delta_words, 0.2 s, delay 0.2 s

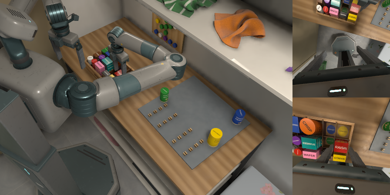R -145 1046 1010, 0 100 0, 64 0 -77, 67. L -355 838 881, 0 100 0, 89 0 -46, 128. Base. Camera 1177, 0 79 62, 100 0 0

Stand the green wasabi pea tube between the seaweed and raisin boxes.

R right 61 up 26 near 25 ccw 1 close 5 L left 1 tipaway 0 B500500500
